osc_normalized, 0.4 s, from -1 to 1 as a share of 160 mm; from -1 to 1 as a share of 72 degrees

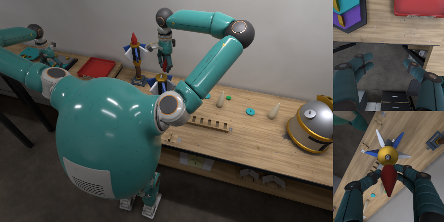R 355 -107 348, -1 -1 -100, 76 65 -2, 26, tips 0 -23 146, 12 20 146, -12 22 147. L 333 574 198, 1 0 -100, 0 -100 0, 68, tips 0 43 146, 12 -42 147, -12 -42 147. Base. Camera -388 -339 948, 61 19 -77, 29 -96 0

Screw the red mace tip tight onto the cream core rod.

[-0.002, 0.002, -0.021, 0.000, 0.000, 0.000, 0.82, 0.000, 0.000, 0.000, 0.000, 0.000, 0.000, 0.000, 0.000, 0.000, 0.000, 0.000, 0.000, 0.000, 0.000, 0.000, -0.07, 0.000, 0.000, 0.000, 0.000, 0.000, 0.000, 0.000, 0.000, 0.000, 0.000, 0.000, 0.000]
